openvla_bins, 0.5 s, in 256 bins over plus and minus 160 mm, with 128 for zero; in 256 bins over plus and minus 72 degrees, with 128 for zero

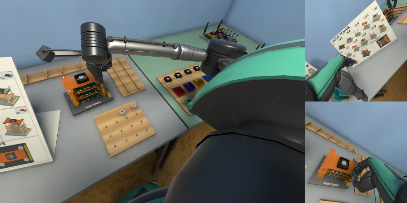R -190 -82 512, -11 60 79, -31 -78 55, 11, tips 9 34 123, 23 57 124, 7 63 126, -10 40 59, -21 40 53. L -517 229 100, -9 62 78, 29 76 -58, 96, tips 15 12 123, 21 -106 124, 4 -106 125, -13 -107 122, -28 -104 102. Base. Head -46 46. Camera 482, 10 -62 -78

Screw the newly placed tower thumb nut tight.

128 128 128 126 140 143 0 130 125 129 128 129 128 127 129 129 127 129 126 128 129 127 128 128 128 128 128 128 255 128 128 128 128 128 128 128 128 128 128 128 128 128 128 128 128 128 128 128 128
